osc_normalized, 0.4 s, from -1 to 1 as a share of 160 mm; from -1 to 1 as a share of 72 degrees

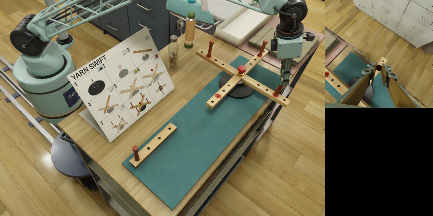R 1125 273 204, 27 8 -96, 20 -98 -2, 19. Base. Camera 950 -652 995, -25 56 -79, 92 40 0

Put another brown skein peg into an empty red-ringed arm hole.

[0.001, 0.002, -0.057, 0.000, 0.000, 0.000, 0.89, 0.000, 0.000, 0.000]
